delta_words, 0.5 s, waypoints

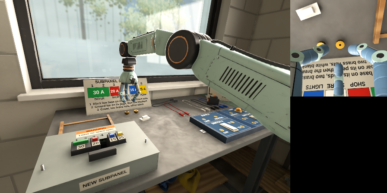R -80 230 680, 0 100 0, -99 0 17, 40, tips 0 -28 147, 24 14 147, -24 14 147. Base. Camera 330, 1 30 95, 100 -5 0

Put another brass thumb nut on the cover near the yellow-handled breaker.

R down 27 away 12 ccw 1 open 1t500500500i500500500m500500500 B501500500
